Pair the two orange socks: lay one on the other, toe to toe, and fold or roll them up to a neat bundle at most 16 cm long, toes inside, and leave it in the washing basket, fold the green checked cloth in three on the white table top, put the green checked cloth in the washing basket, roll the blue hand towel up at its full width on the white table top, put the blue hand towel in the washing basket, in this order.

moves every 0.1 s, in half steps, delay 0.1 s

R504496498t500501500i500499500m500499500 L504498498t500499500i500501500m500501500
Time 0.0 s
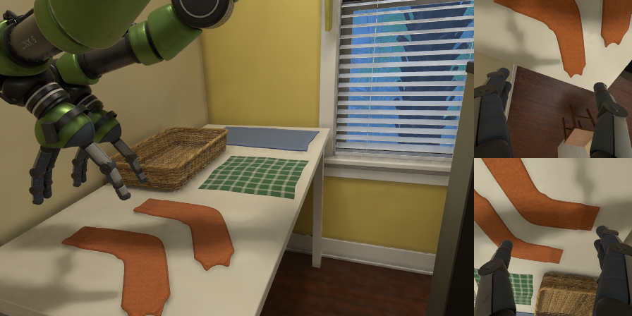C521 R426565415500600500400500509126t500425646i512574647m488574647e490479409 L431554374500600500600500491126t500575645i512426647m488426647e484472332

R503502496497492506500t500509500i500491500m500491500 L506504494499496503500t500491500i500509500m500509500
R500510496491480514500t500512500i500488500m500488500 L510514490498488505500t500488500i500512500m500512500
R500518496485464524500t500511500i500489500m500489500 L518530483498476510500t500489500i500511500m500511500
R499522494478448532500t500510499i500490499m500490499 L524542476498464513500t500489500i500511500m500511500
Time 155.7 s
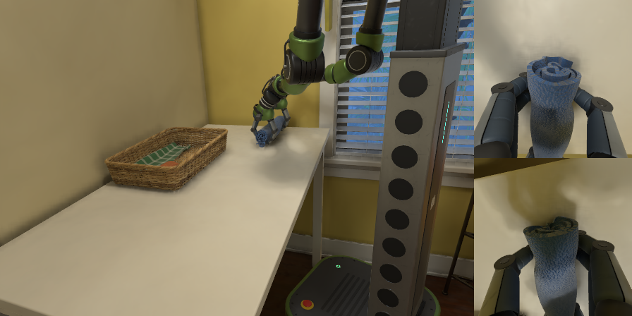C521 R543597625498600501591502458022t500481646i512520647m488521646e616523552 L523598579499600501409498542024t500521646i512479647m488479647e548519487

R460414501506502511500 L457412505506500511500
R438422506506502511500 L436422507504500512500
R423430509506502511500m500498500 L420430511504502512500
R415432511506502511500 L412434513504502512500
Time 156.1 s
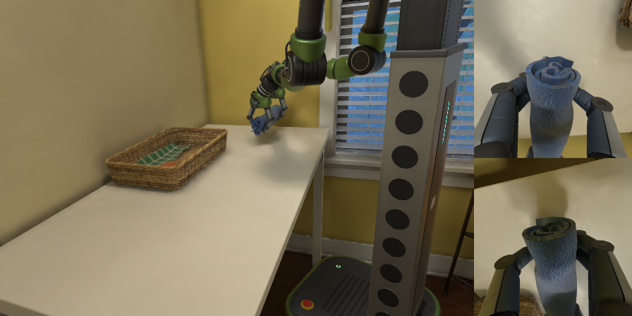C521 R537584625492600504590509458022t500481646i512520647m488521646e614523553 L517584580493600504409492542024t500521646i512479647m488479647e547520486

R413434510507502512500 L408436510507502512500
R413434510507502512500 L408436510507502512500
R414436509505500513500i500499500 L408436510507502512500
R423440509504500512500 L417440510506502511500
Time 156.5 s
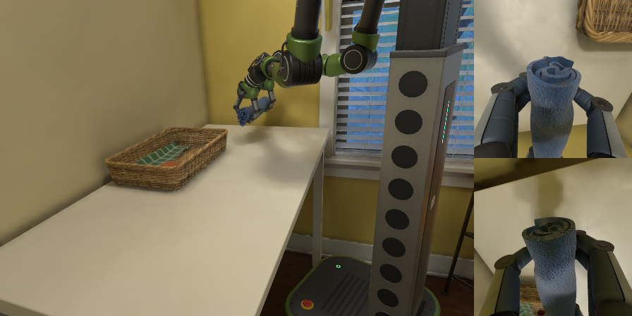C521 R522573627486599507589516457021t500481646i512520647m488520646e608521557 L502574583487599507411485543024t500521646i512479647m488480647e544519487

R436450507505500509500 L432452509505500509500
R457466505 L453466505504500507500
R476480502502502504500
hold
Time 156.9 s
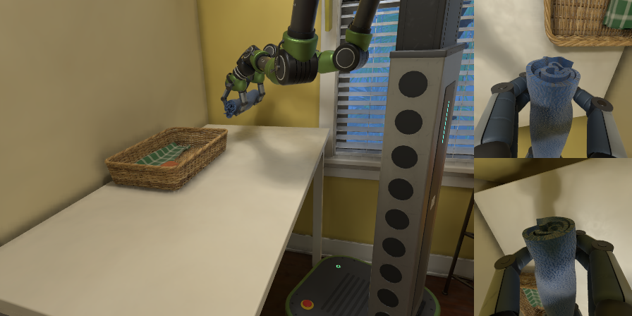C521 R512566629482598509588520457021t500481646i512520647m488520646e604520560 L491567584482598509412480542024t500521646i512479647m488480647e542518489

hold
hold
hold
hold
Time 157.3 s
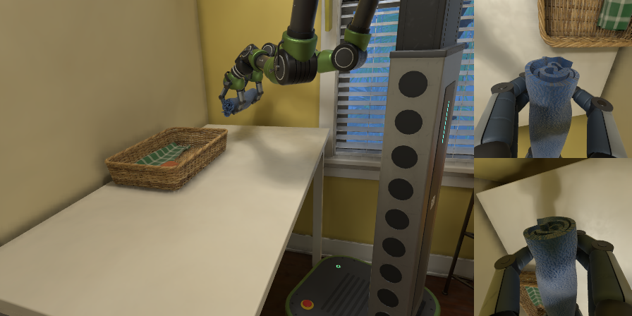C521 R512566629481598509588521457021t500481646i512520647m488520646e604520560 L490566584482598510412479542024t500521646i512479647m488480647e542518489

B500506501
B499518503
B499532505
B498544507
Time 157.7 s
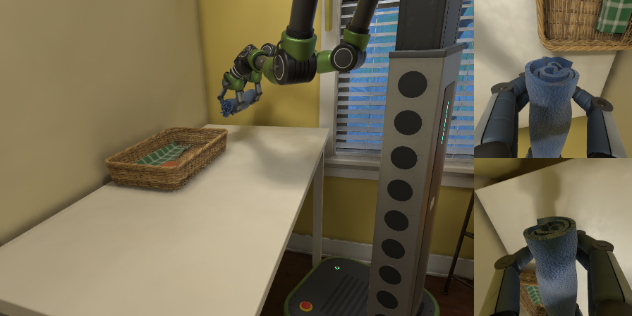C521 R508566625481598509588521457021t500481646i512520647m488520646e599520555 L487566580481598509412479542024t500521646i512479647m488480647e538519483

B497553509
B497561510
B497565511
B497567511
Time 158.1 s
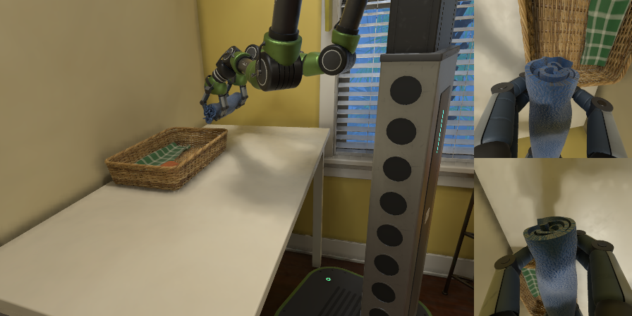C521 R491565604481598509589521460021t500481646i512520647m488520646e587520541 L471566559481598509411479540024t500521646i512479647m488480647e528519468

R503500501 B496566511
B497562511
B497556510
B498547508
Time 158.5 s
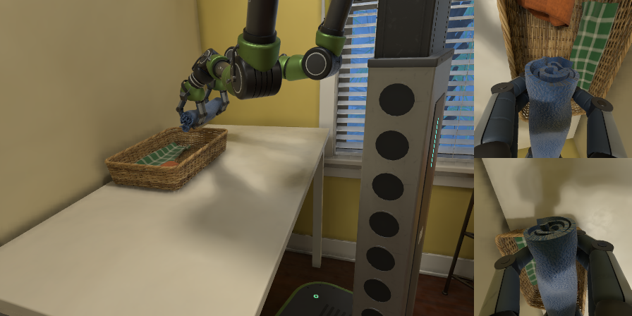C521 R469566577481598508590521463021t500481646i512520647m488520646e565520515 L450566531481598509409479536024t500521646i512479647m488480647e509518440

B498537506
B499524504
B500511502
hold
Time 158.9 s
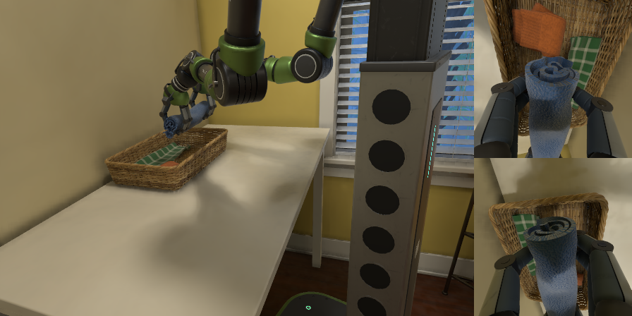C521 R460565566481598508591521464021t500481646i512520647m488520646e558520505 L443566520481598509409479535024t500521646i512479647m488480647e502518430

hold
hold
hold
hold
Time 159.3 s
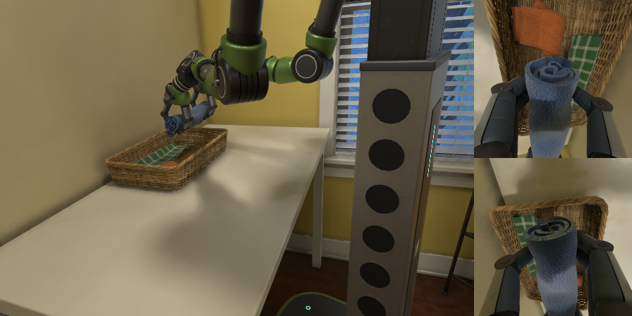C521 R461566568480598508591521464021t500481646i512520647m488520646e558520506 L444566522481598508409479535024t500521646i512479647m488480647e502518430

B500500500
hold
hold
R499518498498500496500 L499516498498500496500
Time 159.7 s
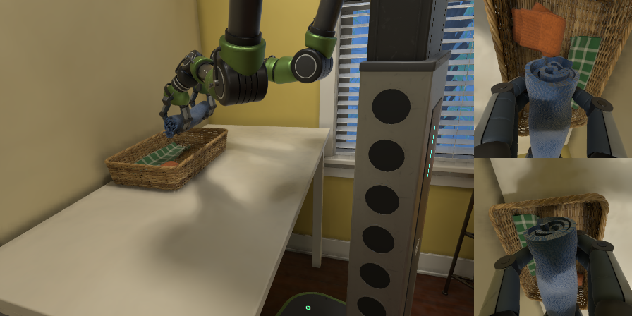C521 R461566567480598508591521464021t500481646i512520647m488520646e558520506 L443566521481598508409479535024t500521646i512479647m488480647e502518430

R494540494496500493500 L494538494498500492500
R489568488495498487500 L490566490495498487500
R487588484493498483500 L487586489493498483500
R489598488494498480500 L488592490492498481500
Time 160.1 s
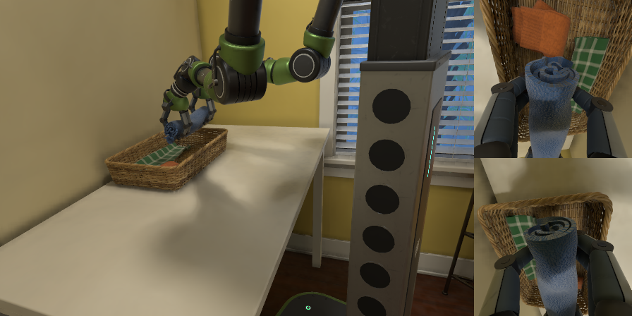C521 R460575566486599505592515464021t500481646i512520647m488520646e555519507 L442575520487599506408485535024t500520646i512479647m488480647e501518432

R494600492493500483500 L494592494493500483500
R499596498494500485500 L499586498496500484500
R502592499495500487500 L502582499496500484500
R503576501496500488500 L501568502496500488500
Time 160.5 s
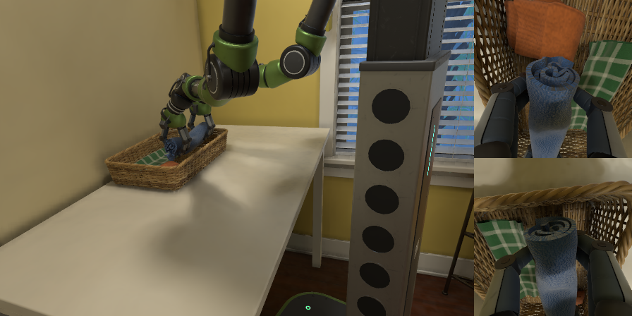C521 R459591566495600502593505464021t500481646i512520647m488519646e548516511 L442590520496600502407496535024t500520646i512479647m488480647e497515436

R502558499497500490500 L500552500497500490500
R502534499 L500530500
hold
hold
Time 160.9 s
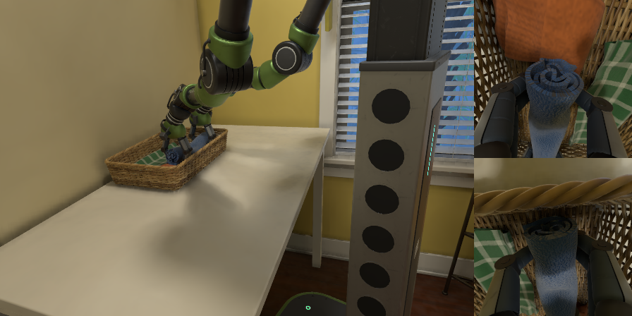C521 R459599566500600500593500464021t500481646i512520647m488519646e544514514 L442597520500600501406500535024t500520646i512479647m488480647e495513440

hold
hold
hold
hold
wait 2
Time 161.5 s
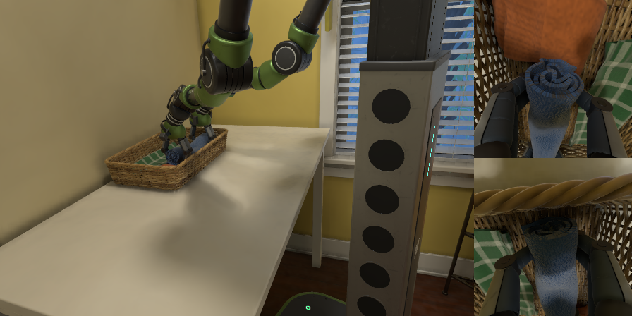C521 R459599566500600500593500464021t500481646i512520647m488519646e544514514 L442597520500600501406500535024t500520646i512479647m488480647e495513440

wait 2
Rt500499500i500501500m500501500 Lt500501500i500499500m500500499
Rt500490501i500509501m500509501 Lt500509501i500491501m500491501
Rt500477501i500521501m500521501 Lt500521500i500480500m500479500
Rt500473500i500525500m500525500 Lt500525500i500476500m500475500
Rt500480499 Lt500519499
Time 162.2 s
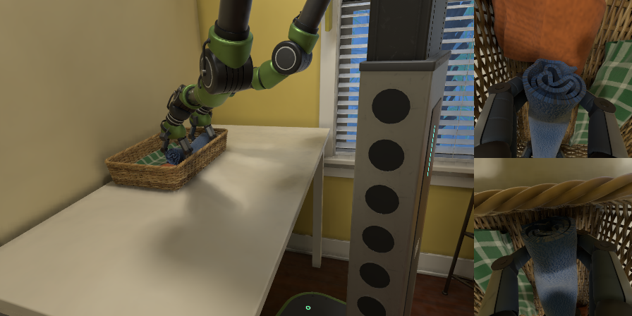C521 R459599566500600500593500464048t500467647i512532648m488532648e544514514 L442597520500600501406500535049t500534647i512467647m488467647e495513440

Ri500511499m500511499
Rt500496499
hold
hold
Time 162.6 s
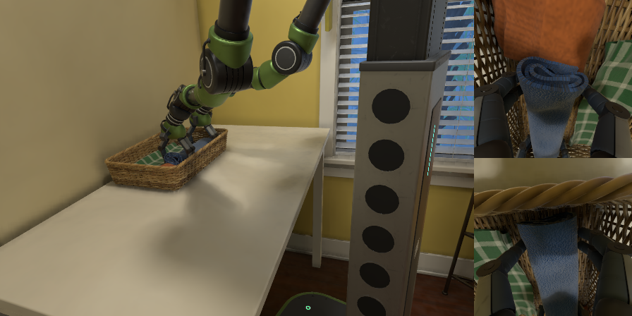C521 R459599566500600500593500464078t500452646i512547647m488547647e544514514 L442597520500600501406500535077t500548646i512453647m488453647e495513440

R499496498
L502496499
hold
R502496499
L501496497
R502496499
R501496497 L501496497
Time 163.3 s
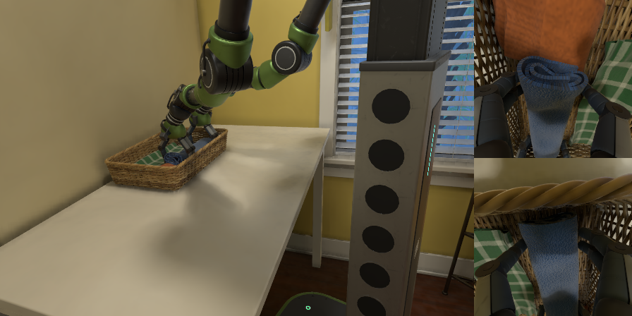C521 R459598566500600500593500464078t500452646i512547647m488547647e544514514 L442596520500600501406500535077t500548646i512453647m488453647e495513440

R501496497
R501496497 L501496497
R501488497 L501490497
R502472499 L501472497
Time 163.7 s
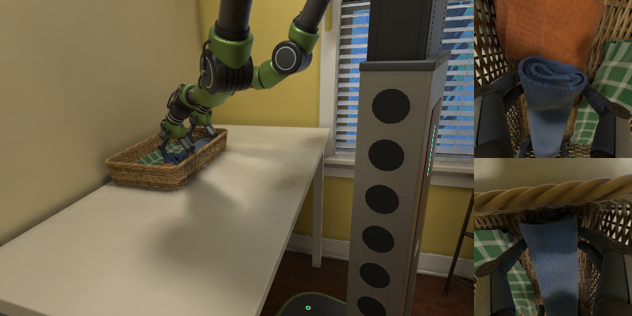C521 R459598566500600500593500464078t500452646i512547647m488547647e544514514 L442596520500600501406500535077t500548646i512453647m488453647e495514439

R502452499 L502452499
R504430498 L502432499
R503412496 L501416497
R503394496 L501402497
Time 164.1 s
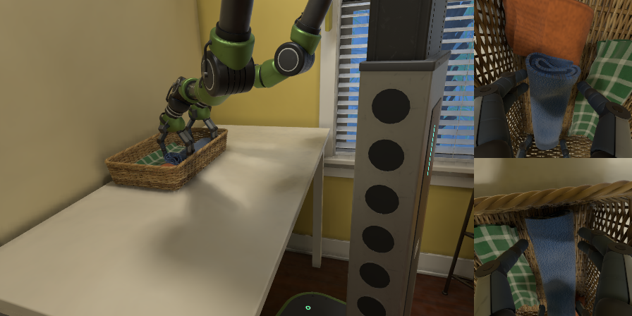C521 R459589566500600500593501464078t500452646i512547647m488547647e547515512 L442587520500600501406500535077t500548646i512453647m488453647e496515437

R507384492 L505394493
R521386484 L520396482
R540398469 L539406468
R564416450 L565422452
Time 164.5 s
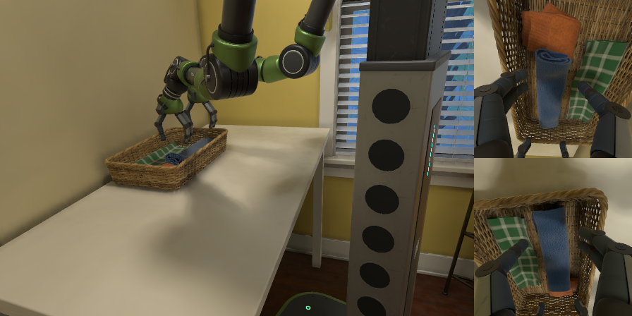C521 R461571564499600501593501464078t500452646i512547647m488547647e551517509 L444571518500600501406500535077t500548646i512453647m488453647e498517433

R585434434 L586436436
R600446424 L601448426
R598454425 L598456425
R583464435 L583464435
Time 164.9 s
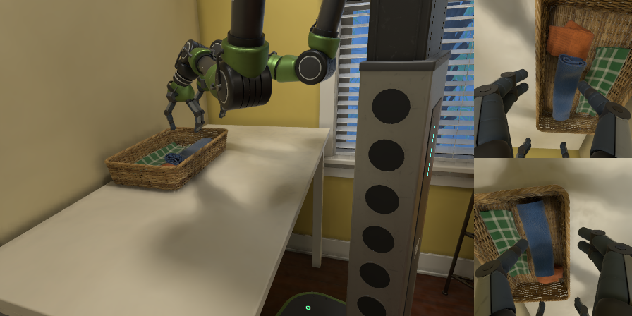C521 R476561554499600501593501464078t500452646i512547647m488547647e564522500 L458561508500600501406499535077t500548646i512453647m488453647e506521422

R559476453 L560474452
R533486473 L533486473
hold
hold
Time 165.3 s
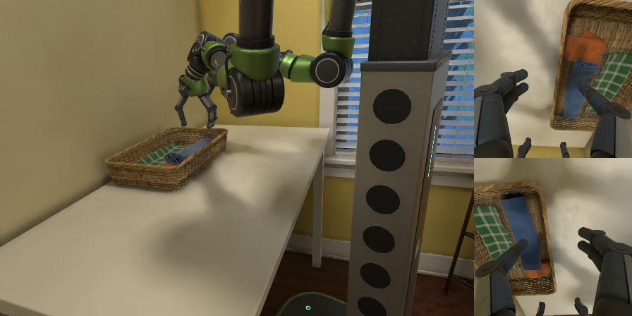C521 R483558548499600501593501464078t500452646i512547647m488547647e570523496 L466558502500600501406500535077t500548646i512453647m488453647e509522416

hold
hold
hold
hold
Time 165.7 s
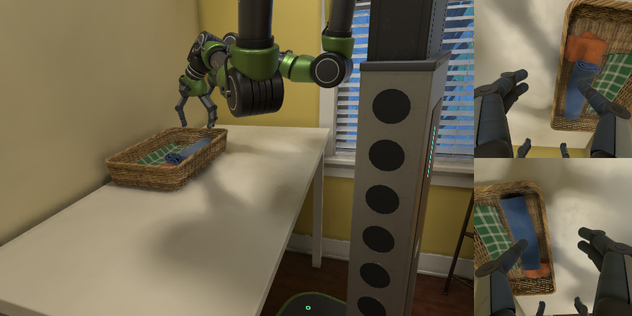C521 R483558548500600500593500464078t500452646i512547647m488547647e571523496 L466558502500600501406500535077t500548646i512453647m488453647e509522416

hold
hold
hold
hold
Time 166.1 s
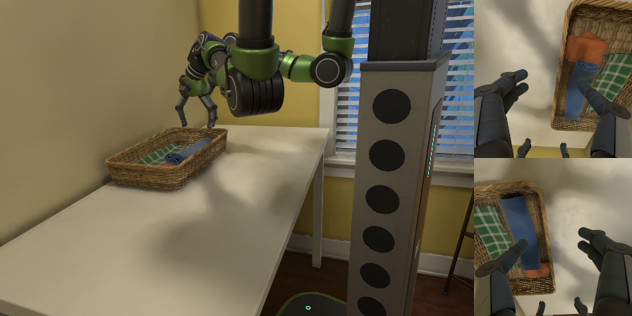C521 R483558548500600500593500464078t500452646i512547647m488547647e571523496 L466558502500600501406500535077t500548646i512453647m488453647e509522416

hold
hold
hold
hold
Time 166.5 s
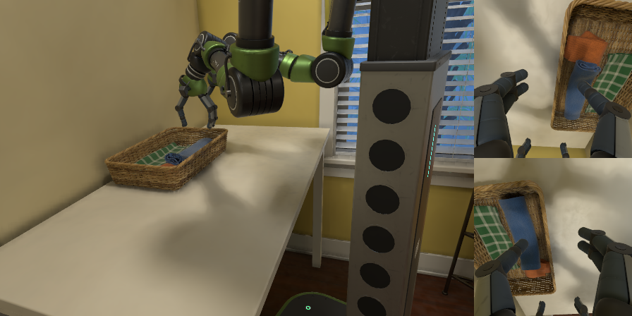C521 R483558548500600500593500464078t500452646i512547647m488547647e571523496 L466558502500600501406500535077t500548646i512453647m488453647e509522416

done
